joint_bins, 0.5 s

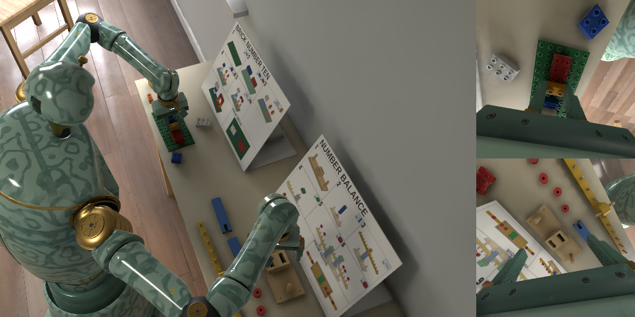R joints 123 78 -107 109 -121 110 -59, 455 -418 165, 1 0 -100, -81 58 0, 110. L joints 106 47 -112 115 108 -85 -4, 460 211 46, 1 1 -100, -99 13 -1, 31. Torso joints 227. Base. Camera 94 -888 1374, 29 52 -80, 86 -51 -2

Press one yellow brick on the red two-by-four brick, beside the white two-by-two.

128 128 128 128 128 128 128 255 131 128 128 129 131 126 130 110 128 128 128 128
